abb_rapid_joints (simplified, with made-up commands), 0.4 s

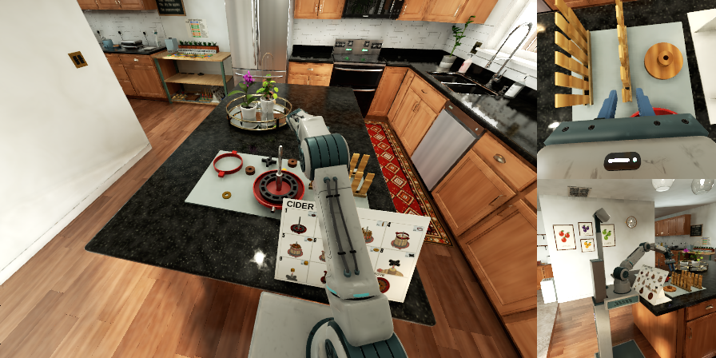R joints -21 52 -9 57 -23 80 112, 696 75 177, -1 -51 -86, -100 3 0, 34. Torso joints 613. Base. Head 11 44. Camera 4 166 713, 71 14 -70, 19 -98 0
MoveAbsJ [-20.7,52.4,-9.0,57.5,-22.7,80.4,112.0], v10, fine, tool0;
g_MoveTo 33.7;
Set_torso [612.9];
Set_base [0.0,0.0,0.0];
Set_head [11.0,44.0];

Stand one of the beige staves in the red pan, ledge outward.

MoveAbsJ [-20.3,53.0,-9.1,56.8,-22.7,80.0,111.8], v20, fine, tool0;
